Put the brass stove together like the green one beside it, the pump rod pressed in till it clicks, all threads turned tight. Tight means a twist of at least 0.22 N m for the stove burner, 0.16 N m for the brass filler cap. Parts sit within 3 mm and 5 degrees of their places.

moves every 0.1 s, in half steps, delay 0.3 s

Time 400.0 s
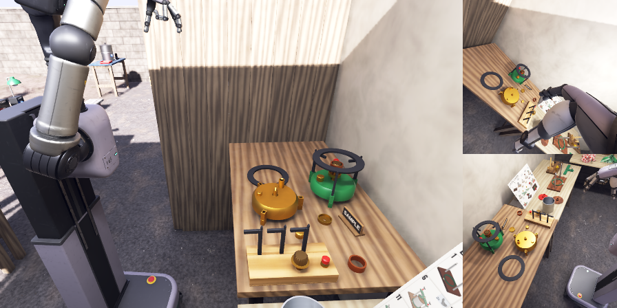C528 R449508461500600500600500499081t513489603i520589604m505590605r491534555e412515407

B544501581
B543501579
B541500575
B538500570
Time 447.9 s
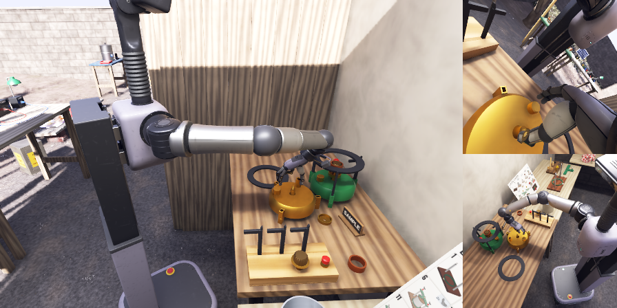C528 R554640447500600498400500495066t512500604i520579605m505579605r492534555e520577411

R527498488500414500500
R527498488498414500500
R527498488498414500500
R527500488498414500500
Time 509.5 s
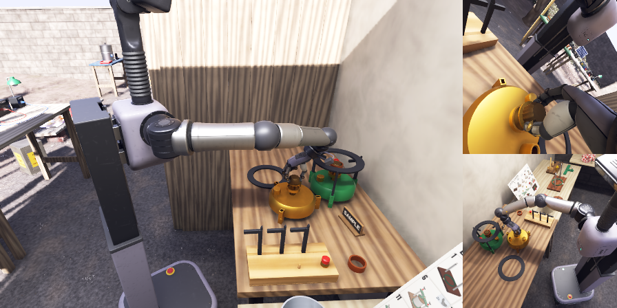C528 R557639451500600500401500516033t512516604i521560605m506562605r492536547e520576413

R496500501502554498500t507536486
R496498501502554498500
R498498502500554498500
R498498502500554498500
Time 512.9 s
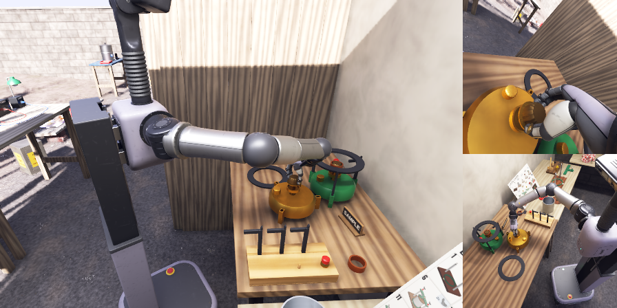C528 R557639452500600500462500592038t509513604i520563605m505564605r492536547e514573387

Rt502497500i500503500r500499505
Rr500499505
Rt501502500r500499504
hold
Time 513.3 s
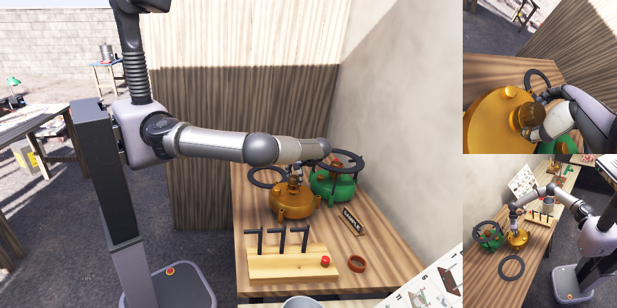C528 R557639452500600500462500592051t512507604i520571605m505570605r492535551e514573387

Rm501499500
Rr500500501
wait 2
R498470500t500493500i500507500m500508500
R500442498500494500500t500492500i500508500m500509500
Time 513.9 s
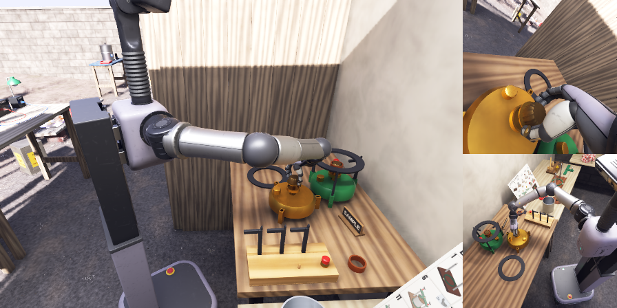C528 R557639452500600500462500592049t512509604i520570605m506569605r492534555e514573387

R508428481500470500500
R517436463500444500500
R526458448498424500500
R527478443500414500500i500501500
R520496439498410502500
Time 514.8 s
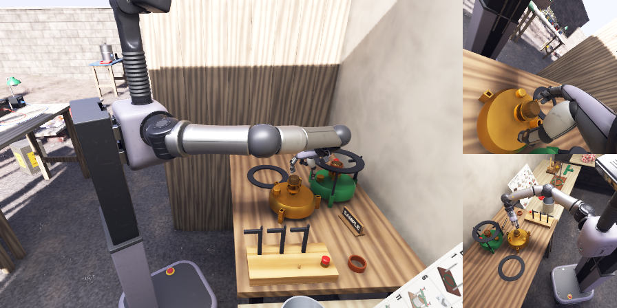C528 R562628440501600500418500557065t512501604i520578605m506578605r492534555e518572399

R502516435498410500500
R510518437498410500500
R518520438498410500500
R526522438500410500500
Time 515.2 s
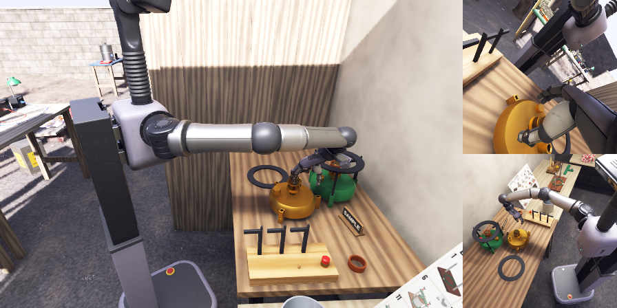C528 R562630429500600500400500508065t512501604i520578605m506578605r492534555e519573404

R534522440500410502500
R542524442500410502500
R550524444498410500500
R556526443498410500500
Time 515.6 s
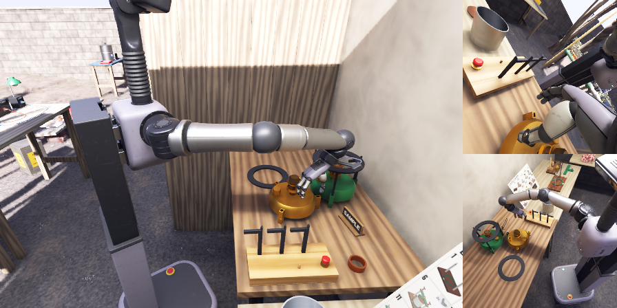C528 R566634418501600500410501457065t512501604i520578605m506578605r492534555e519573405

R560526442500410500500
R558528441500410500500
R556530443500410500500
R550530442500410498500
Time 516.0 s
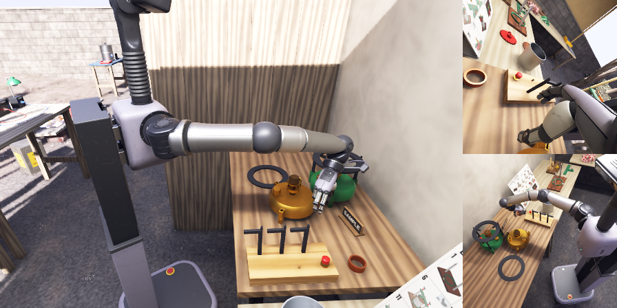C528 R575638409500600500443500418065t512501604i520578605m506578605r492534555e519574405

R542532442500410498500
R536532440500410498500
R530536441500410500500
R530536441500412500500
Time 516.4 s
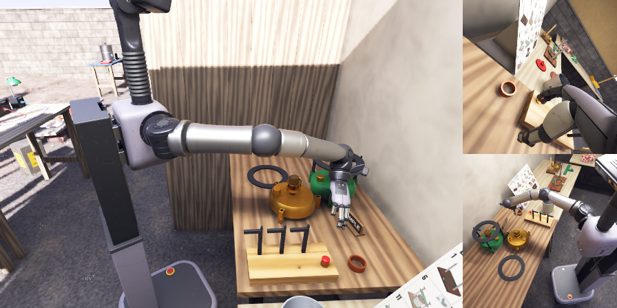C528 R585644398500600500492500400065t512501604i520578605m506578605r492534555e518574398

R527540443500414500500
R524540448500422498500
R520542457500434498500
R512540472500456498500
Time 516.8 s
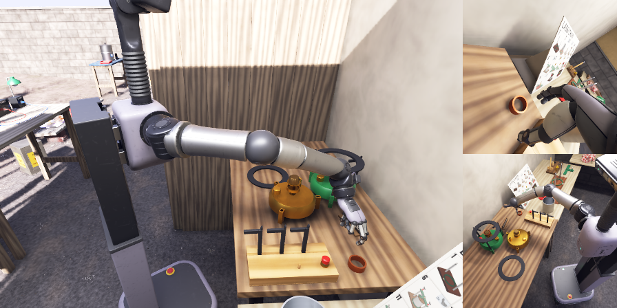C528 R590650388500600500542500409065t512501604i520578605m506578605r492534555e514574386

R507536485
R503526497
R500514500
hold
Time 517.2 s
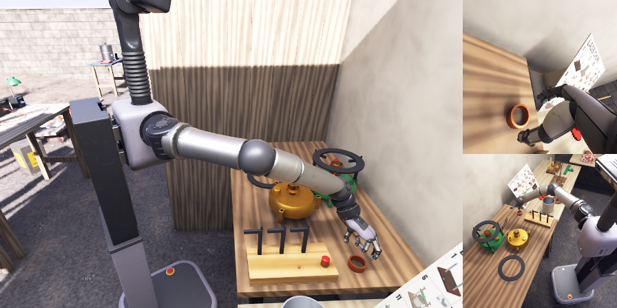C528 R594657381500600500571500430065t512501604i520578605m506578605r492534555e512577382

hold
hold
hold
hold
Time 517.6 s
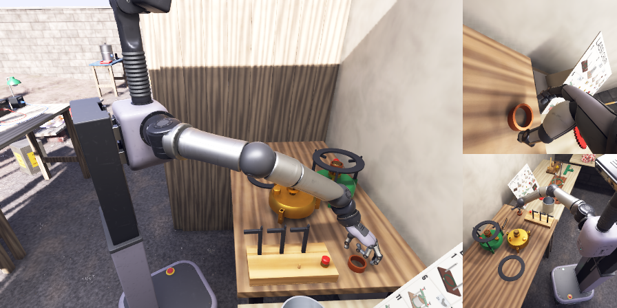C528 R594660381500600500572500431065t512501604i520578605m506578605r492534555e512578383

hold
R497496503
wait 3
R500514500
R502530500498498500500
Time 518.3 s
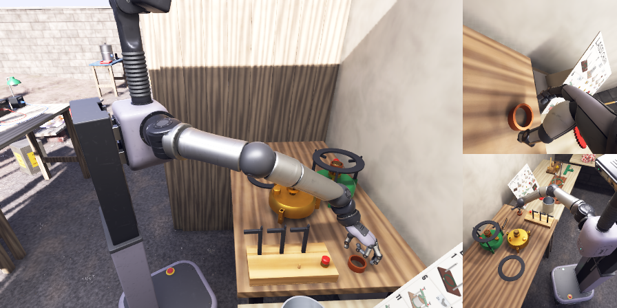C528 R594660381500600500572500431065t512501604i520578605m506578605r492534555e512578383

R502542500
R500544500
R498538500500500500500
R498528502
R498516502
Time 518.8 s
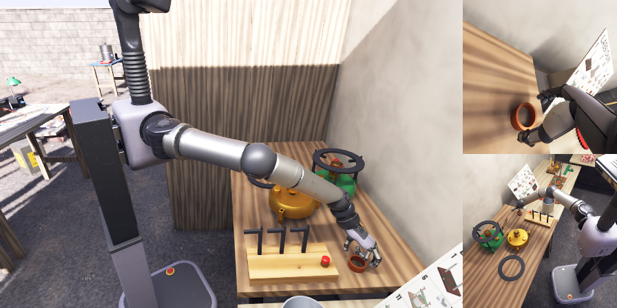C528 R595665381500600499573499431065t512501604i520578605m506578605r492534555e514581386

hold
hold
hold
Rt500506500i500496500m500496500
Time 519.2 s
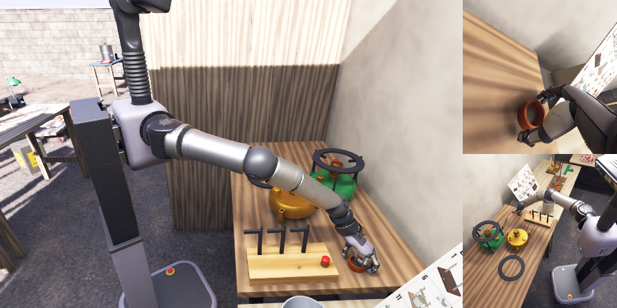C528 R595670381500600500573500431065t512501604i520578605m506578605r492534555e514584388

Rt500507500i500495500m500495500
Ri500495500
Rt500506500i500495500m500495500
Rt500506500i500495500m500495500
Ri500495500m500495500
Rt500505500i500495500m500495500
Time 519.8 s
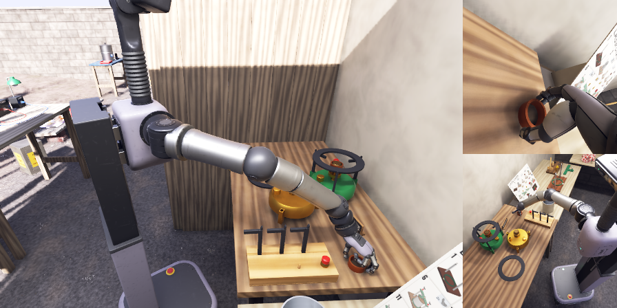C528 R595670381500600500573500431053t513507604i520573605m506573605r492534555e514584388

Rt500503500i500498500m500498499
Rt501511499i499495500m500495499r500500498
Rt501520497i499492499m499492498
Rt502522496i499490499m499490498r500500497
Rt502522496i499488499m500488498
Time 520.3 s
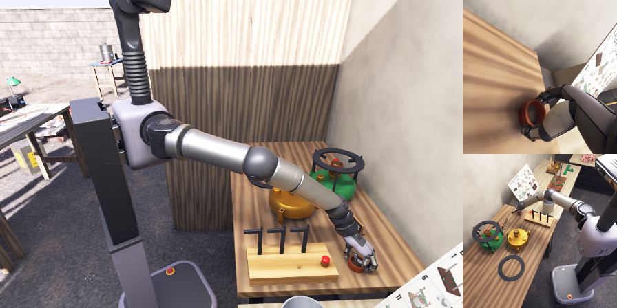C528 R595670381500600500573500431046t513511604i520569605m506569605r492534555e514584388

Rr500500498
Rt501522496r500500498
Rr500500498
hold
Rr500500498
R494486507
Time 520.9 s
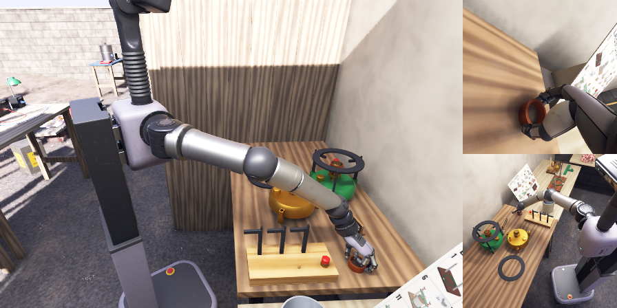C528 R595670381500600500573500431044t513512604i520568606m506568605r492534551e514584388

R490464516500498500500
R479440536500496500500r500501498
R466424562500494500500
R452420584500492500500e474452453
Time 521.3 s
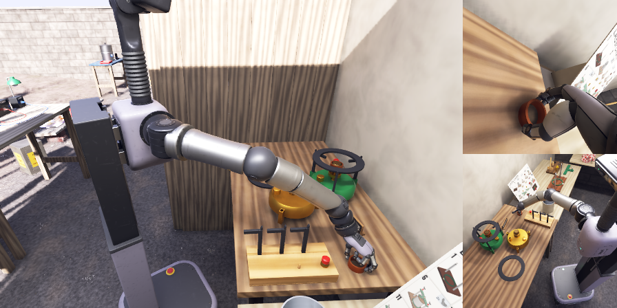C528 R594669382500600500573500432044t512512604i520568606m506569605r492534549e514582387

R445420596500490500500
R444424602500488500500t502523495r499501499
R443426606500488500500
R443430606500488500500
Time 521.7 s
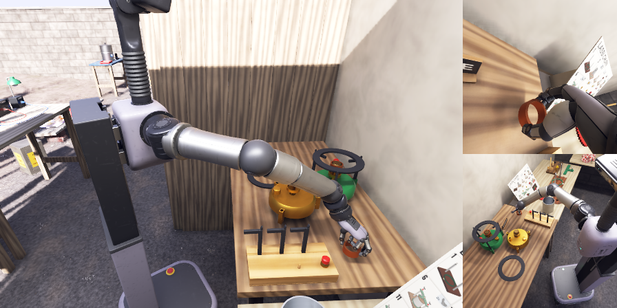C528 R589657392500600500575500434044t512512604i520568606m506569605r492535548e510574380

R443432608500488500500
R441434608500488500500
R441434608500490502500
R441436608500490502500
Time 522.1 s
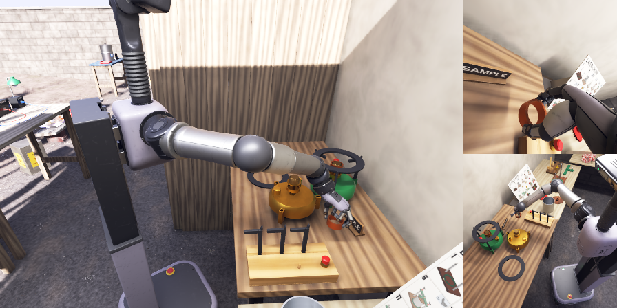C528 R580645409501600500580499440044t512512604i520568606m506569605r491536547e509569378

R440438610500488502500e513472534
R440442610502488500500
R441446608502488500500
R445456600500490500500
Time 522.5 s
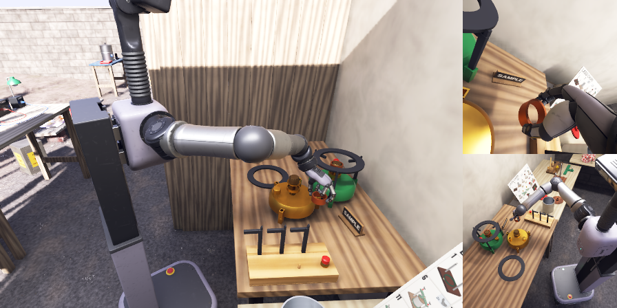C528 R570635427500600499583499445044t512512604i520568606m506569605r491536547e510563382

R451470589500490500500
R462490569
R477510540
R488518518
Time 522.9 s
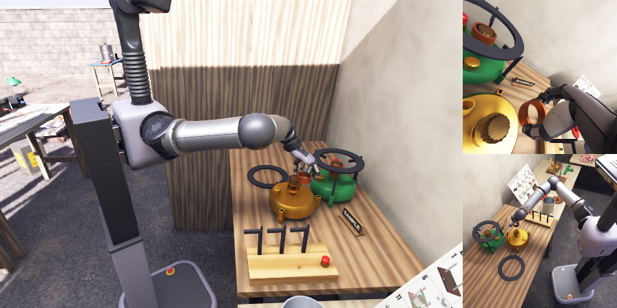C528 R561626445500600500587500450044t512512604i520568606m506569605r491536547e513559390

R495516505
R498508502
hold
hold
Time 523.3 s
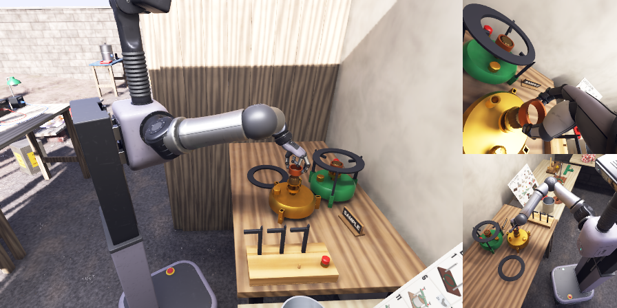C528 R557628452500600500588500452044t512512604i520568606m506569605r491536547e514558395

hold
R498500500
R498502502
R498506502500498500500
R499508504
R499508504
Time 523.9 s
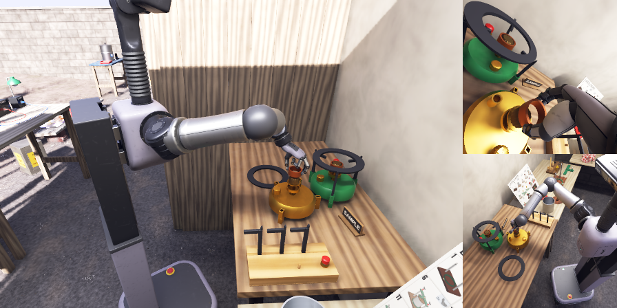C528 R557629452500600500588500452044t512512604i520568606m506569605r491536547e514558395

R499508504
R497508503
R498510502t503522495i499489498r500501500
R498512502
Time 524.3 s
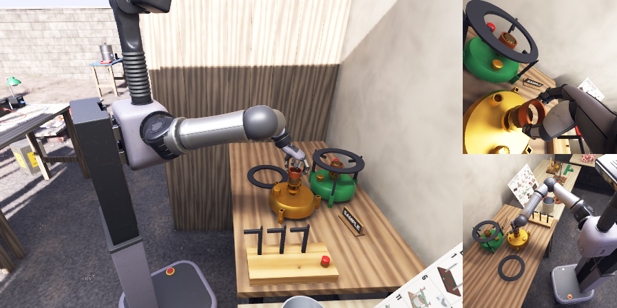C528 R557630452500600500588500453044t512512604i520568606m506569605r491536547e515559395

R498512502
R498512502
R498512502
R498512500
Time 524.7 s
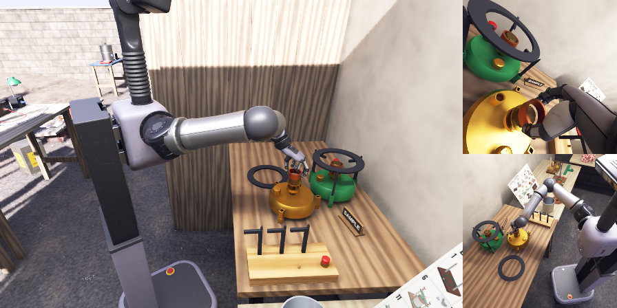C528 R557632452500600500588500453044t513512604i520568605m506569605r491536547e515560396

R498514500
R498514502
R498514502
R498512502
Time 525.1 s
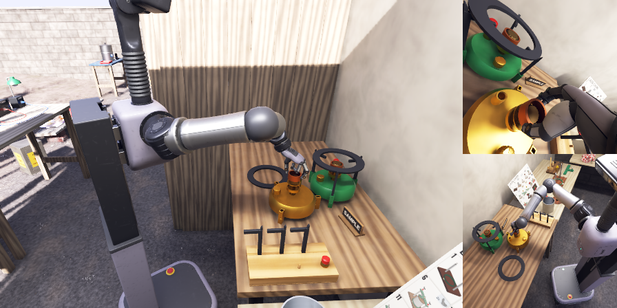C528 R557635452500600500588500453044t514512604i520568605m506569605r491537547e515560397

R498512502
R498512502
R498512502t501522496
R498510502
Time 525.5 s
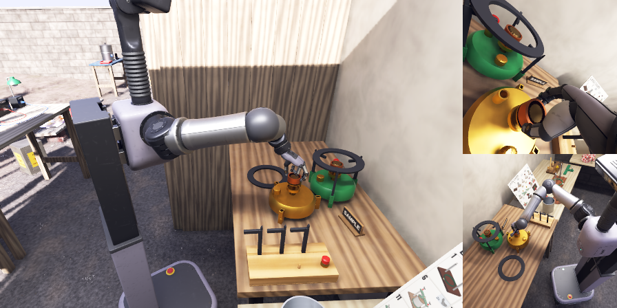C528 R557637452500600500588500453044t514512604i520568605m506569605r491537547e516561397

R498498502
hold
hold
hold
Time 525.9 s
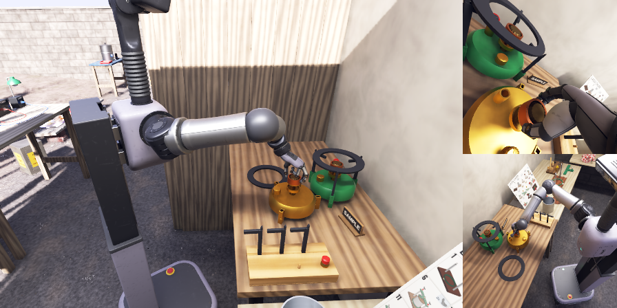C528 R557638452501600500588500453044t513512604i520568605m506569605r491537547e516561398

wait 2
Rt500512498i499494499m500494499
Rt500501500i500499500m500499500
Rt500499500i500501500m500501500
Rt500497500i500502500m500502500
Rt500497500i500504500m500504500
Rt500492500i500507500m500507500r500499502
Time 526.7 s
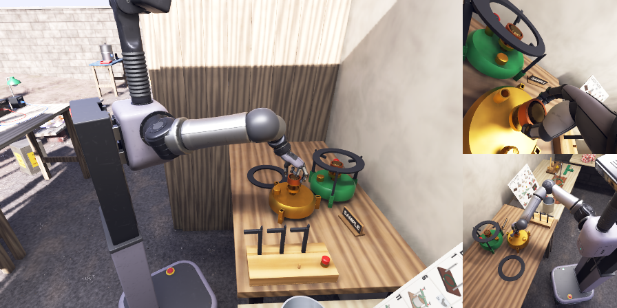C528 R557638452500600500588500453048t513510604i520570605m506571605r491537547e516561398

Rt500494500r500498505
Ri500502500m500502500r501498505
Rr501498506
hold
R498486500r500500503
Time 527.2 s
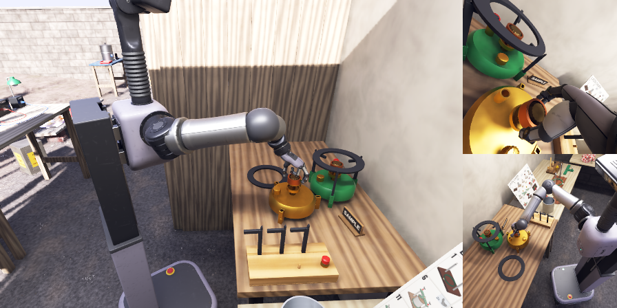C528 R557638452500600500588500453061t513503604i520576605m506577606r491535551e516561398

R498462500
R501436486500498500500
R503418460500492500500
R506416428500486500500
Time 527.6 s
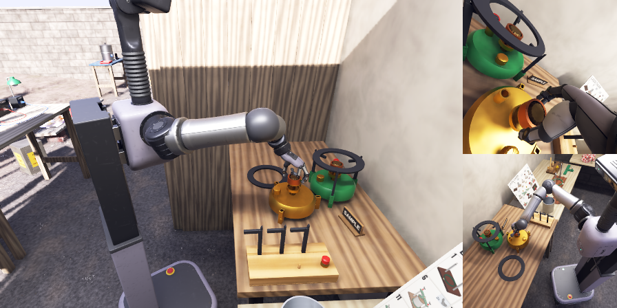C528 R557636452500600500588500453060t513503604i520575605m506576606r492534555e516561397

R510428400500480500500
R512446384500478500500
R513464378498476500500
R512478376498476500500
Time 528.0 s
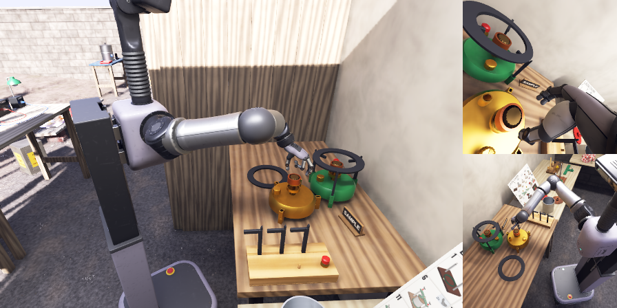C528 R559623442500600500591500459060t513503604i520575605m506576606r492534555e509559383

R512490374498474500500
R513500372498474500500
R515510370498474500500
R515520372498476500500e419610459
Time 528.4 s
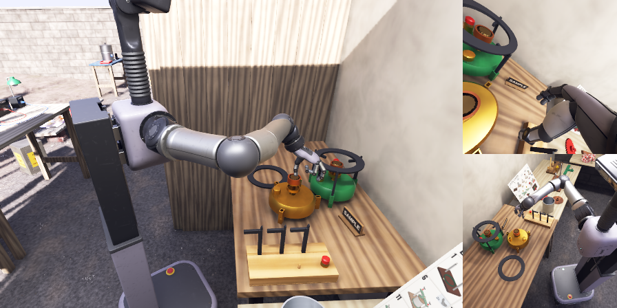C528 R561618421500600500596500472060t513503604i520575605m506576606r492534555e497572363

R514530374498476502500e425588471
R513544378498476502500
R512556384498478500500
R511572396498480500500
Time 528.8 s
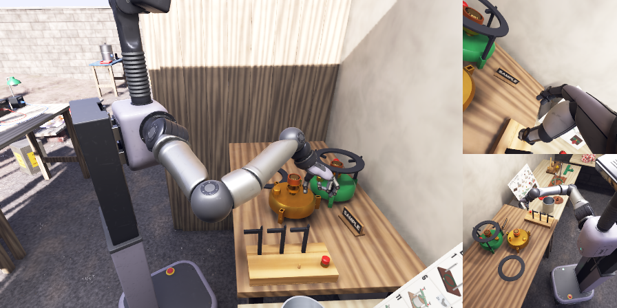C528 R564621399500600500599500487060t513503604i520575605m506576606r492534555e483591355

R509586414498484500500
R506592436498486500500
R503592460
R501578480e489518504
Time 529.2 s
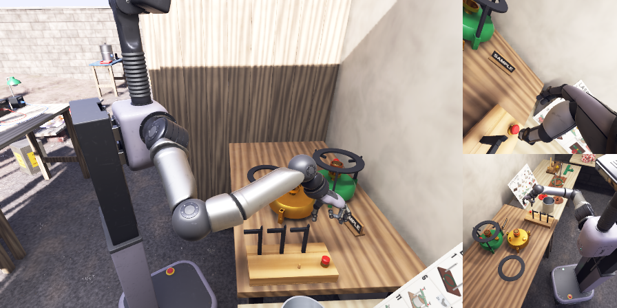C528 R566632381500600500600500499060t513503604i520575605m506576606r492534555e474599353

R499560494
R500540500
R500522502
R500510502
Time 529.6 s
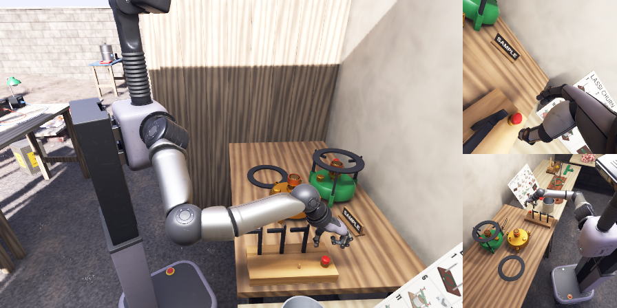C528 R566646375500600499600500503060t513503604i520575605m506576606r492534555e471602353

hold
hold
hold
hold
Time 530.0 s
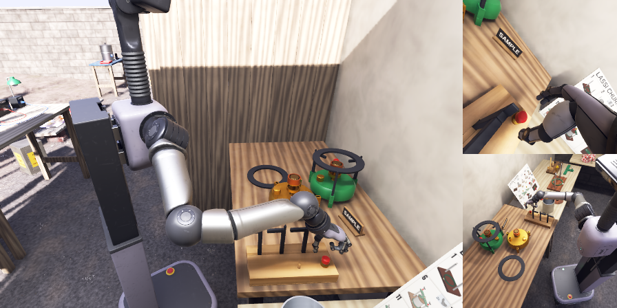C528 R567649375500600499600500503060t513503604i520575605m506576606r492534555e471603353

hold
hold
R502498502
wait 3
R498516502502500500500t500504500i500496500m500497500
R498532502t500511500i500489500m500489500
R498546502502498500500t500506500i499497500m500498499
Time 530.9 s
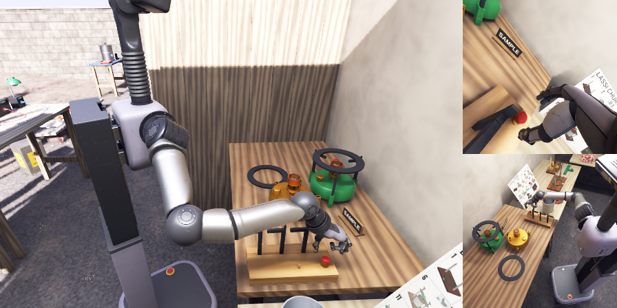C528 R567649375500600499600500503060t513503604i520575605m506576606r492534555e472603353

R500546502t500502500i500497500m500498500
R500538502t500504500i500496500m500495500
R500528502i500495500m500495500
R500516502m500495500
